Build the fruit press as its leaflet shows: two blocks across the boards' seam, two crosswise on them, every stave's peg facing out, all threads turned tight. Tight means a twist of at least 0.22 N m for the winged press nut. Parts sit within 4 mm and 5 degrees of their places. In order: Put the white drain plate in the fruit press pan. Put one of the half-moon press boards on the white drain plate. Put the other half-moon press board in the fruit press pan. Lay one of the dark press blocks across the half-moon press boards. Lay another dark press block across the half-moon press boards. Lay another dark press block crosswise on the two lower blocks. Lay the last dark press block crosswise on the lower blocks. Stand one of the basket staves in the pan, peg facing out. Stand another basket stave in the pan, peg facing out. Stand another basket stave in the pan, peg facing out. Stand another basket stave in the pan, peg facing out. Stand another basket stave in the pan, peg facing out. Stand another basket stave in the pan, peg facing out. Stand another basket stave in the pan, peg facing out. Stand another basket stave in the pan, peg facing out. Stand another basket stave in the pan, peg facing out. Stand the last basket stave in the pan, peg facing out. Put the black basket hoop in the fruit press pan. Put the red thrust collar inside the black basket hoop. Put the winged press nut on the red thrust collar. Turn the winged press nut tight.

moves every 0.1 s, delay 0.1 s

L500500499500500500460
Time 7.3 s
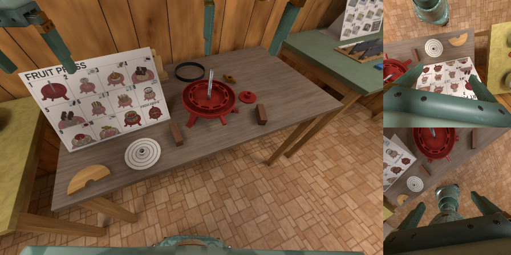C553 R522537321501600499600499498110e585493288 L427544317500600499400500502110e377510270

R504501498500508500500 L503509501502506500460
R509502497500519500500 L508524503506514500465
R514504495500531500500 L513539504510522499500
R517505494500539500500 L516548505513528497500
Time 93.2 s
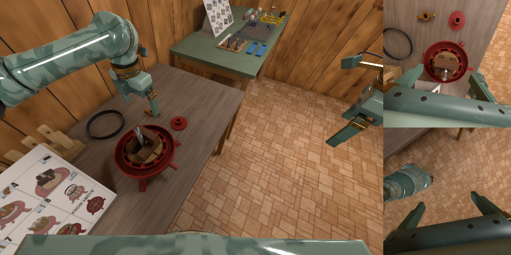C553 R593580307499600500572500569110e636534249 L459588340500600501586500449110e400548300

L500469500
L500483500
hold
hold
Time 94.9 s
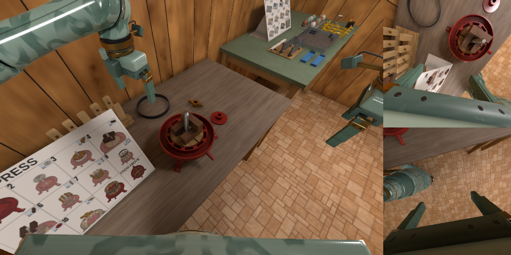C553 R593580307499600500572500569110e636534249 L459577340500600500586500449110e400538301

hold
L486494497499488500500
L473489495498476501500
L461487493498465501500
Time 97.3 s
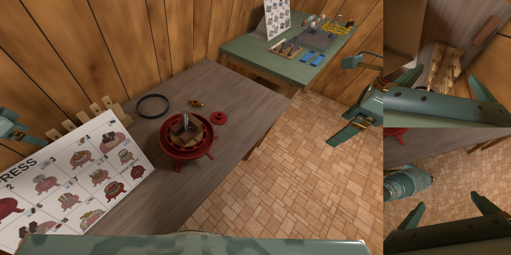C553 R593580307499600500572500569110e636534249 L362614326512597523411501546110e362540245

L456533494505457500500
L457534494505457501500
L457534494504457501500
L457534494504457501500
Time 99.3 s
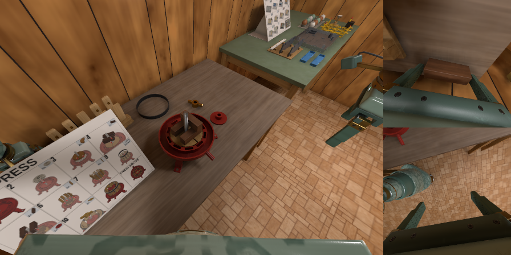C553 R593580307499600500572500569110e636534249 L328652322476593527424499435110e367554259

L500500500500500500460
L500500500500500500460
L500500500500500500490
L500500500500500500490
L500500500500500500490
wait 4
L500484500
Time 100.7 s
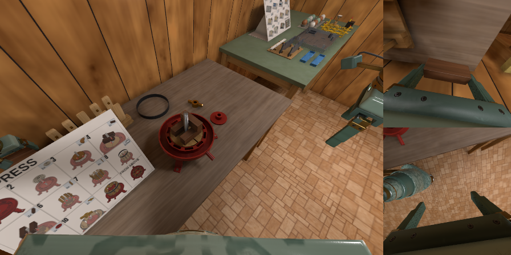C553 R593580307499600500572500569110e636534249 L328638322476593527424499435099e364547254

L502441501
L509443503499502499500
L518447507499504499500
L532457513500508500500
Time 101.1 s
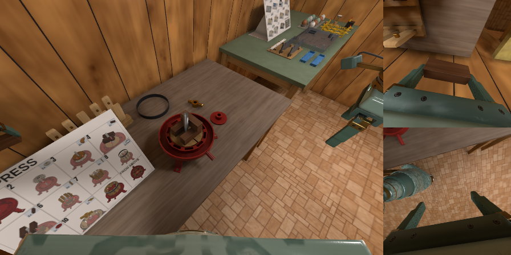C553 R593580307499600500572500569110e636534249 L331615323477593527422499437099e361540243

L543468517500511500500
L551482520500513500500
L555491522500514499500
L556498523499515499500
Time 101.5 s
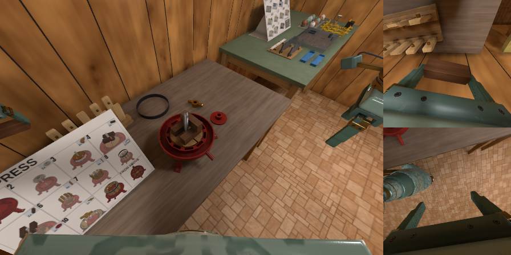C553 R593580307499600500572500569110e636534250 L349603330481593531413499450099e361538242

L556499522499514500500
L556499522500514500500e504501524
L557499521501514500500e505498524
L556499521500515499500
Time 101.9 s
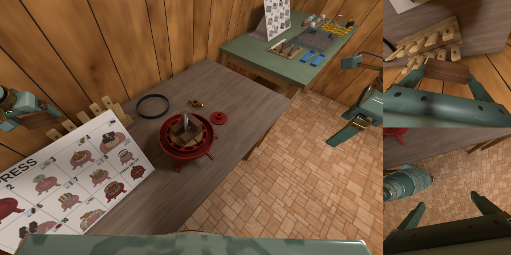C553 R593580307499600500572500569110e636534249 L372603339488593533405499469099e363539250

L556499521500515499500
L556500521500514500500
L556500521500514500500
L556499521500514500500
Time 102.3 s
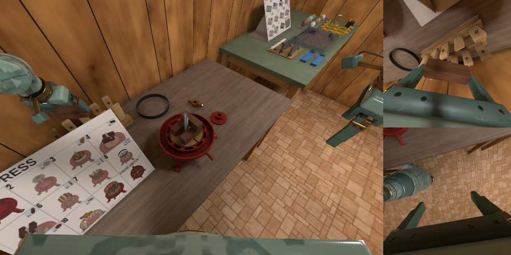C553 R593580307499600500572500569110e636534249 L395603348495594535401499489099e366539262

L556499521500514500500
L556499520500514500500
L556499520500515499500e524499534
L556499520500515499500
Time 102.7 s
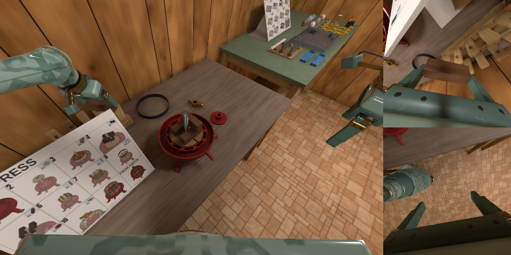C553 R593580307499600500572500569110e636534249 L418603356502594535400499509099e375540277

L556499520500514500500
L557500515501515500500
L558501509501516500500
L557504498500517500500
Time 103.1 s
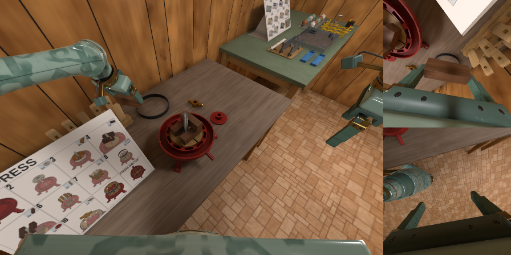C553 R593580307499600500572500569110e636534249 L442603363510594533405499531099e387540291

L555506487500517500500
L551509473500517500500
L545511464500516500500
L539512457500516500500e505504503
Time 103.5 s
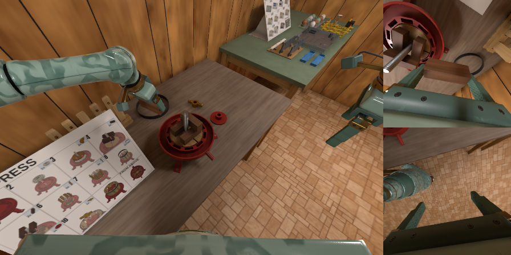C553 R593580307499600500572500569110e636534249 L464607356517594530415499553099e396543298

L536513455500515499500
L536515459500513499500
L535518467499512500500
L529519485499508500500
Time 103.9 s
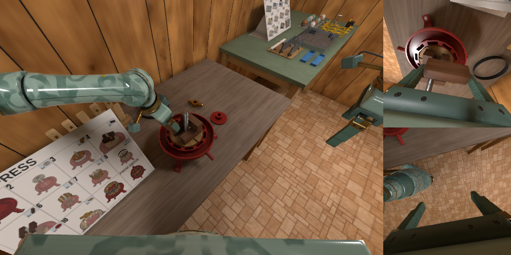C553 R593580307499600500572500569110e636534249 L479612339523594526427499568099e399546300

L521517501
L511510505
L504503502
hold
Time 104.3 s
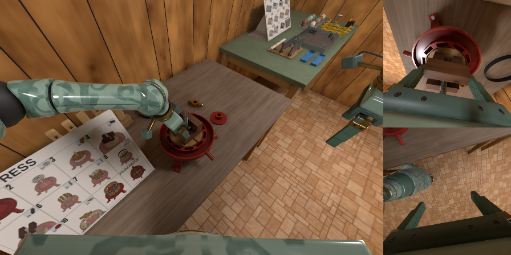C553 R593580307499600500572500569110e636534249 L486618338524594524431499572099e406550302

hold
hold
hold
L505502505502500498500
L509505510503499497500
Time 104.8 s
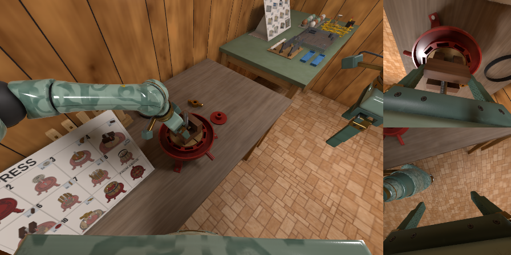C553 R593580307499600500572500569110e636534249 L487618338524594525431499572099e406551303

L508506508503499497500
L503505503
L500503500
hold
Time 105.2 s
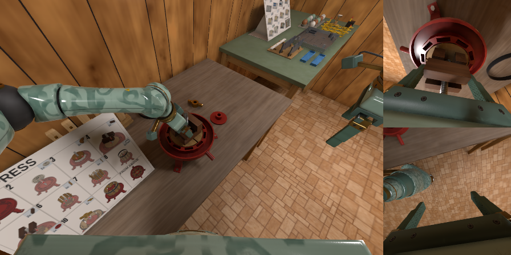C553 R593580307499600500572500569110e636534249 L489621341527592528430499571099e408553303

hold
hold
L499500500500500500511
hold
hold
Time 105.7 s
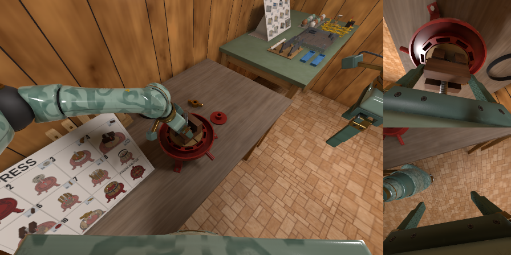C553 R593580307499600500572500569110e636534249 L489621341527592528430499571110e408554303

hold
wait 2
L499485498
L495471497
L482465498500496500500
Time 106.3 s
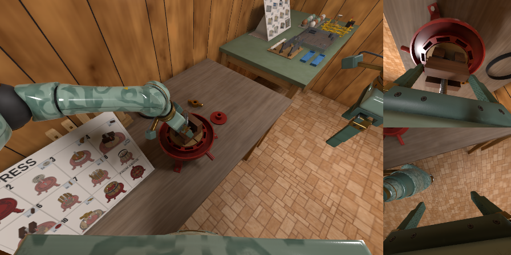C553 R593580307499600500572500569110e636534249 L489617341527592528430499571110e407553303

L469468502499490501500
L461473516499484501500
L458477529498480501460
L454482533498477500460
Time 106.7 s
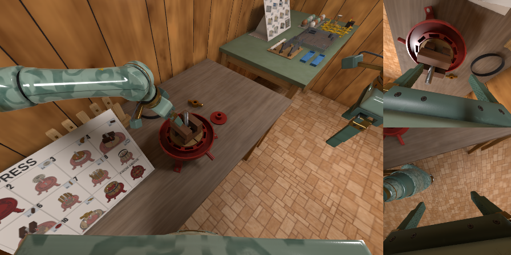C553 R593580307499600500572500569110e636534249 L476605345522592531419499559110e400544300

L450486529499476501460
L446491521499476501480e482488488
L443496514499476501500
L441501508498476500500
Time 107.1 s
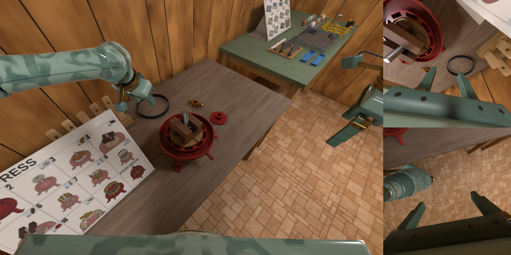C553 R593580307499600500572500569110e636534249 L455600356510593534404500529051e393539296

L440503505498477500500
L440504503499478500500
L440504502499478501500
L441504501498477501500
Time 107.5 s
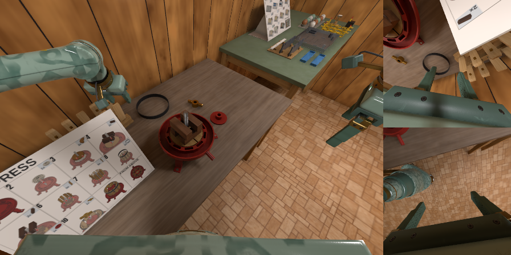C553 R593580307499600500572500569110e636534249 L431602358499594534400500496051e384538288

L441504500498477500500
L441504498499477499500
L441504496499477500500e487498483
L441504494499478500500e489497485
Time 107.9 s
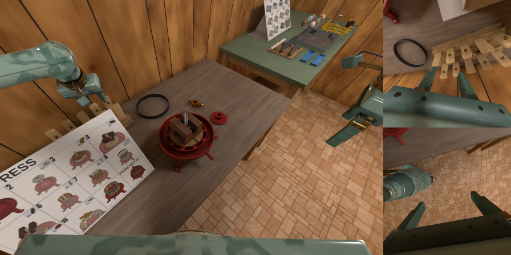C553 R593580307499600500572500569110e636534249 L406604358489595529407500464051e378539281

L442504492499478500500
L442505489499477499500
L443505488499477499500
L443505486499477499500
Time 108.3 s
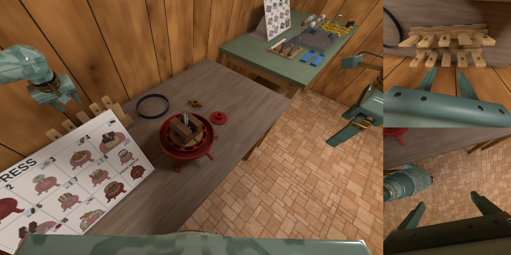C553 R593580307499600500572500569110e636534249 L382606355482596522423500436051e373538275

L444505484499478499500
L444506482499478500500
L446505482499478500500
L456504485500482499500
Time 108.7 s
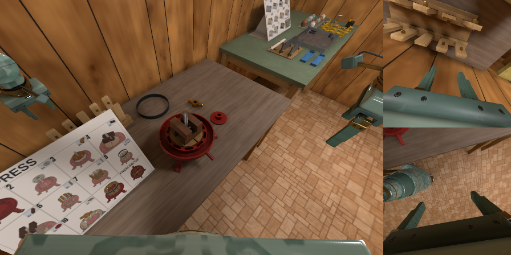C553 R593580307499600500572500569110e636534249 L359609349477596514448500415051e370540271

L468503488500487499500
L483501493500493500500
hold
L500499500
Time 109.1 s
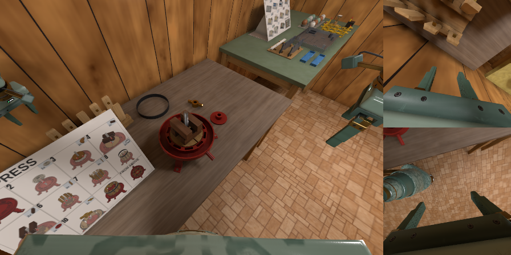C553 R593580307499600500572500569110e636534249 L347610345476597510462500407051e370541269

hold
hold
B503497490
B508492473
B514487455
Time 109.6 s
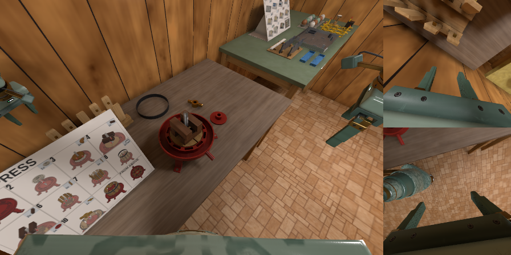C553 R593580308500600500572500569110e636534250 L347610345476597510462500407051e370541270

B517483443
B518481437
B518482440
B515486449
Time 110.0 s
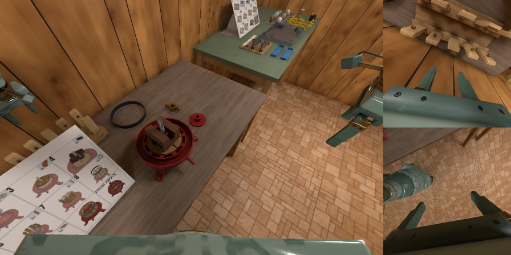C553 R593580307499600500572500569110e636534249 L347610345476597510462500407051e370541269

B510490466
B505495484
hold
hold
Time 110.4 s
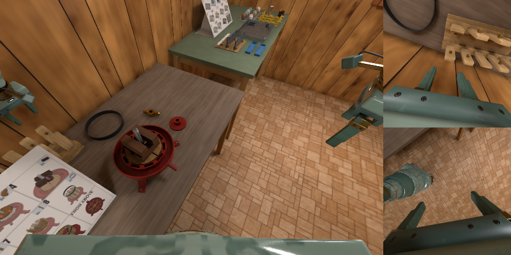C553 R593580307499600500572501569110e635534249 L347609345476596509462499407051e369541269

hold
hold
hold
hold
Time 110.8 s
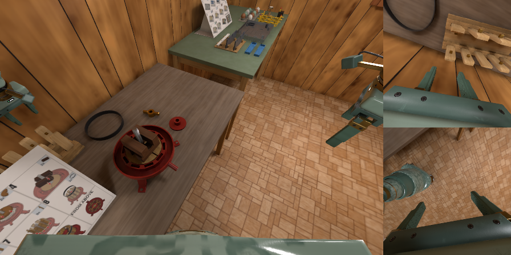C553 R593580307499600500572500569110e636534249 L347610345476597510462500407051e370541269

L499502499
L498512498
L498524497500499500500
L498528497
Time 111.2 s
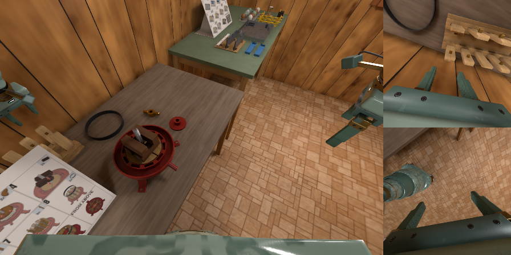C553 R593580307499600500572500569110e636534249 L347611345476597510462500407051e370541270

L498524499
L500514500
hold
L500500499
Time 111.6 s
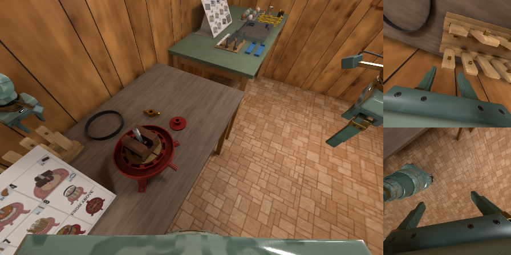C553 R593580307499600500572500569110e636534249 L346621344476597509463500407051e371545271

hold
L500501499
L501507499500499500500
L501514498500498500500
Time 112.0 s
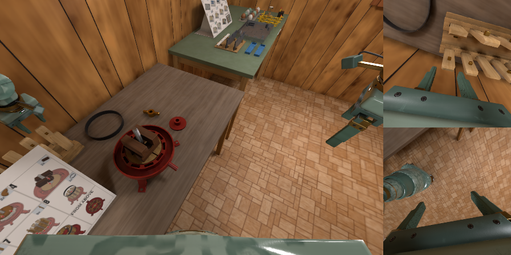C553 R593580307499600500572500569110e636534249 L346622344476597510463500407051e371545271

L501517499
L500516499
L500510500
hold
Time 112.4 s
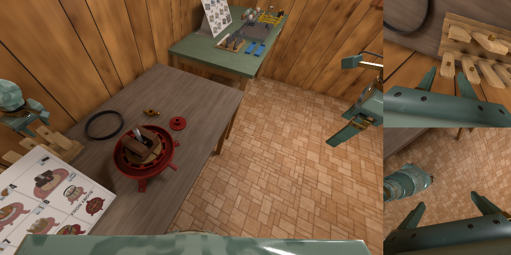C553 R593580307499600500572500569110e636534249 L347628344476597509465500406051e372548273

hold
L500499499500500500460
L500499499500500500460
L500499500500500500461
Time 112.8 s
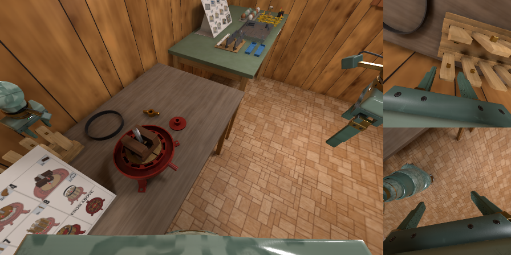C553 R593580307499600500572500569110e636534249 L347629343476597509465500406039e373548273

hold
hold
hold
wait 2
L500486499
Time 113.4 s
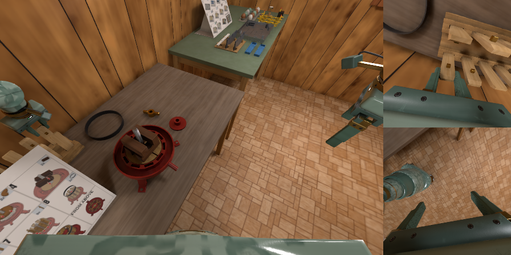C553 R593580307499600500572500569110e636534249 L347629344476597509465500406033e373548273

L502473500500501500500
L510466503500508500500
L520468508500518500500
L533474514500530500500
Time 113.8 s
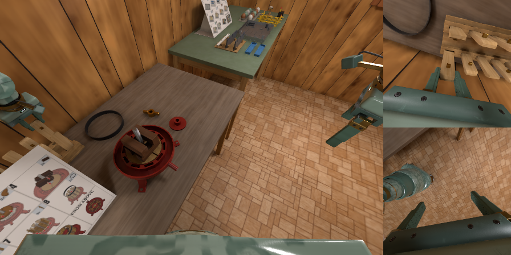C553 R593580307499600500572500569110e636534249 L349618345476596511457500409033e371545270

L543480518499538500500
L549484517499542500500e500493501
L550484514499543499500
L550485508499544499500
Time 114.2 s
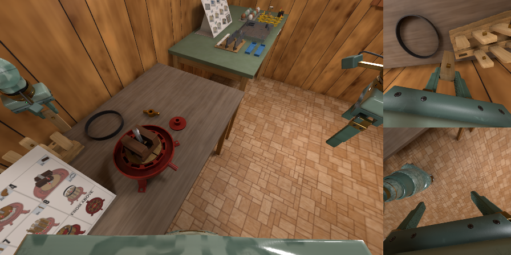C553 R593580307499600500572500569110e636534249 L367610351485596522417499445033e370541269

L550486501499544499500
L549488493500543500500
L549489486500543500500
L549490480499543499500
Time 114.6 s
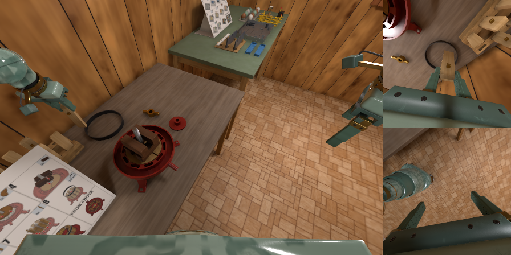C553 R593580307499600500572500569110e636534249 L387604350500596526400499504033e369540268

L548491476499544499500
L548491474499544500500
L548491473499543500500e500496500
L548491472499543500500
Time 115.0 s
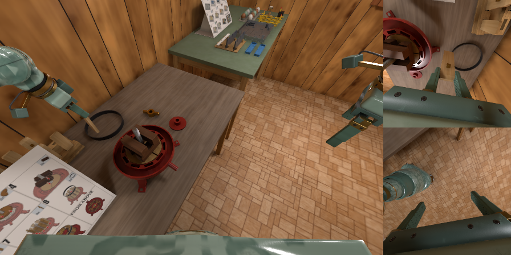C553 R593580307499600500572500569110e636534249 L407600341515597521422499562033e367540265

L548491472499543500500
L547491472499542500500
L543493474499539500500
L529501482499528500500
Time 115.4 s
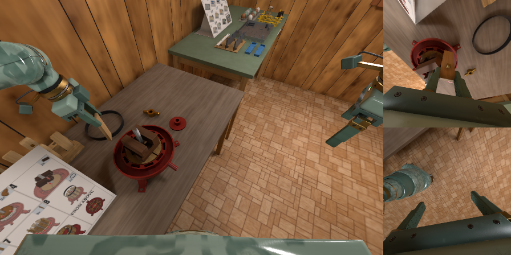C553 R593580307499600500572500569110e636534249 L426597329524597509472498596033e369540267

L515509490499514500500
L505509496499505499500
hold
hold
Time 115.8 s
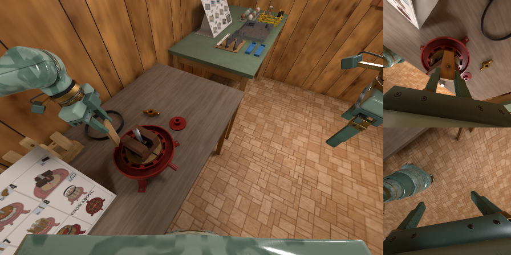C553 R593580307499600500572500569110e636534249 L432599325525597503491500600033e370541270

hold
L501507500500499501500
L503514500
L503516500500499501500
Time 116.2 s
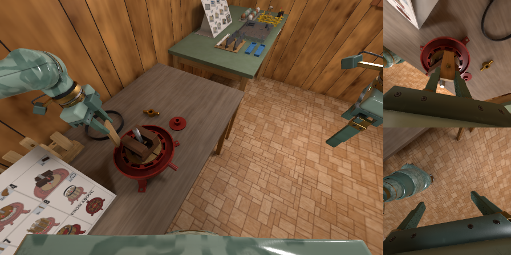C553 R593580307499600500572500569110e636534249 L433601326525597503491500600033e370541271

L503514500500499500500
L501516499500499500500
L500518499
L500518499
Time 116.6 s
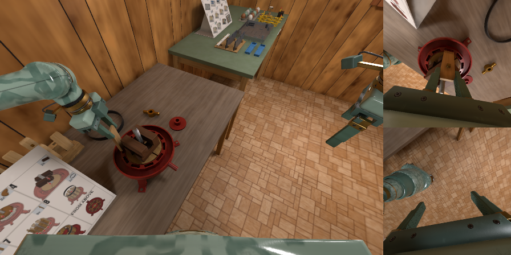C553 R593580307499600500572500569110e636534249 L434608326524597503490500599033e371544272

L500516500
L500510500
hold
hold
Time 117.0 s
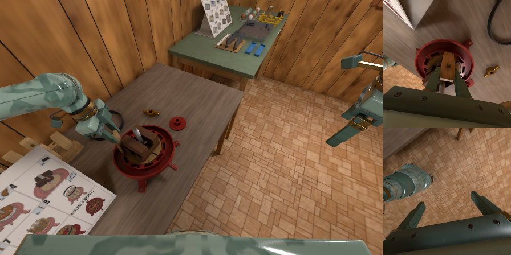C553 R593580307499600500572500569110e636534249 L434613326524597503489500599033e372546272

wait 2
L500507499
L500514499
L500511499
L500504500500500500510
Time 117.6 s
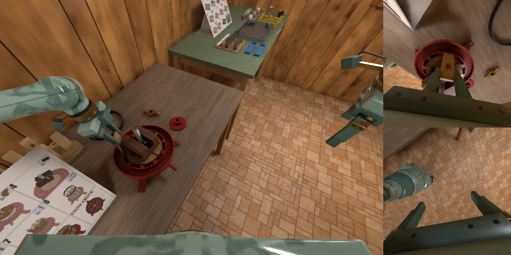C553 R593580307499600500572500569110e636534249 L434616326524597503489500599033e372548272

L500502499500500500506
hold
hold
hold
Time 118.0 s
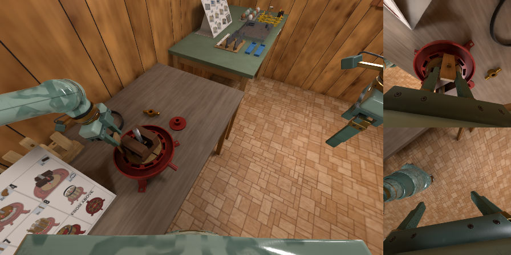C553 R593580307499600500572500569110e636534249 L434617325525597503489500599039e372548272

hold
hold
L500486500
L497473501500499500500e497486498
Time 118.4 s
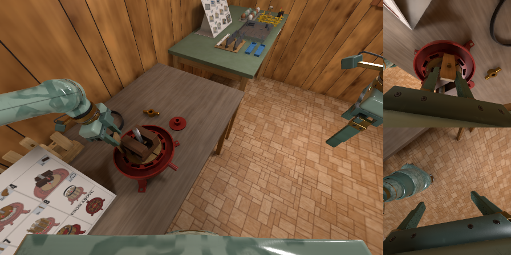C553 R593580307499600500572500569110e636534249 L434617325524597503489500599039e372548272

L484475503500493502500
L468487505499486503500
L454498507498479505500
L447503508498476505495
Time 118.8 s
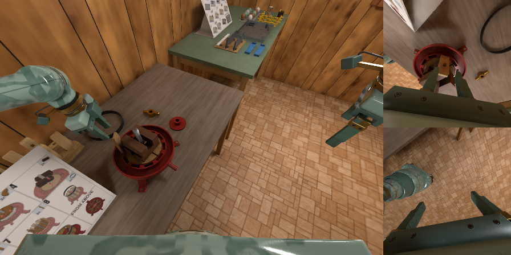C553 R593580307499600500572500569110e635534249 L425609327521598505476500597039e370543269

L444505509498475505500
L444505509498475505500
L445505508497475505500
L445506507496475505500
